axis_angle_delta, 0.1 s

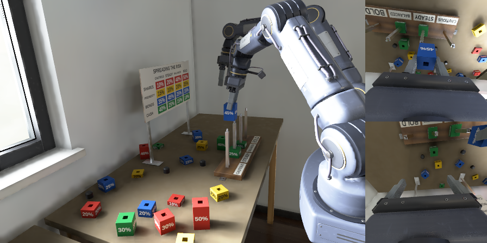R 578 -331 324, 17 2 -99, -11 99 0, 110. L 479 -168 252, 22 3 -98, -12 99 1, 44. Base. Camera 103 771 493, 53 -80 -29, -84 -53 -6

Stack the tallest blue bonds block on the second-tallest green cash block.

right position: 0.0 0.0 0.0
left position: -1.0 -2.0 -0.2; rotation: -0.50 0.48 -0.72 0.7; gripper: 3.3
